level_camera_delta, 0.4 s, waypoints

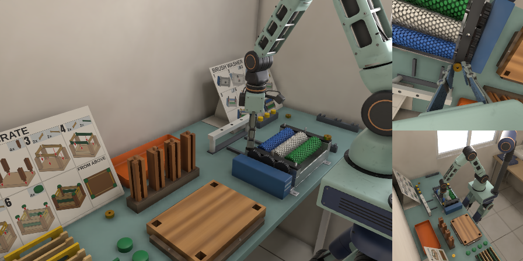R 194 540 1002, 0 100 1, -19 1 -98, 24. Base. Camera 654, 0 45 89, 100 0 0

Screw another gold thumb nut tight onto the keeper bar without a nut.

R500500500500605501494 B500500500
